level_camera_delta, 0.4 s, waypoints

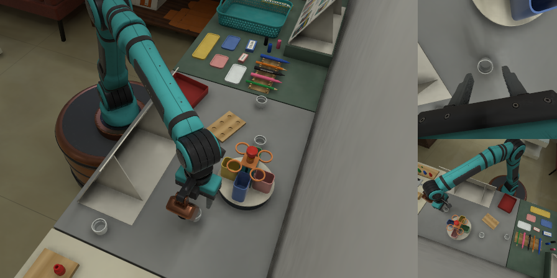R -6 827 456, 0 100 1, 90 0 -43, 56. Base. Camera 932, 2 78 63, 100 -3 0

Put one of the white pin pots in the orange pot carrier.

R490569495499494500500 B500500500
